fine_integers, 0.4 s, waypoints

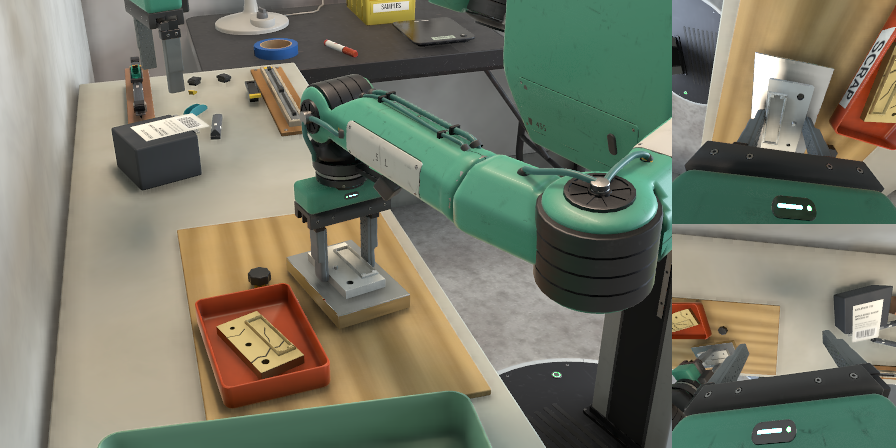R 631 -288 247, 0 0 -100, 0 -100 0, 110. L 506 -5 47, 0 1 -100, 100 -3 0, 55. Camera 940 818 604, -40 -78 -47, -88 47 -3
63102,-28769,24681,-31400,-1,24,11000,50577,-484,4699,-22448,-21871,-111,5487

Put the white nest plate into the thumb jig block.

63121,-28764,24669,-31410,0,14,11000,50595,-453,4122,-22441,-21866,-104,4289
